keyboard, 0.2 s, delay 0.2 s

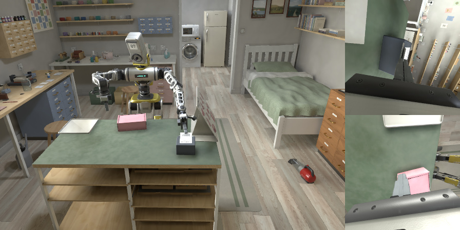R -501 705 1635, -1 100 7, -12 -7 99, 0. L 68 794 1418, 11 36 -93, -3 -93 -37, 0. Base. Camera 1704, -1 42 91, 100 3 0

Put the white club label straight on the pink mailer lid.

L> a1 r16 s3
